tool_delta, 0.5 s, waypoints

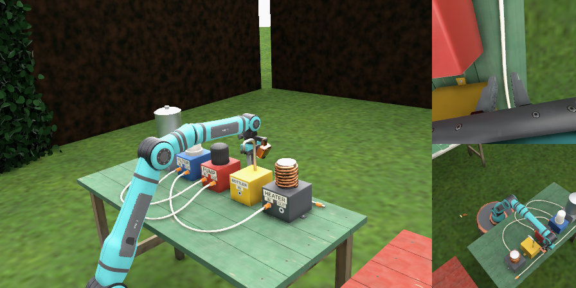R 126 785 1861, 0 100 0, 68 0 74, 24. Camera 882, -2 33 94, 100 7 0

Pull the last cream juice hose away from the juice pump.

R504502582500500497501
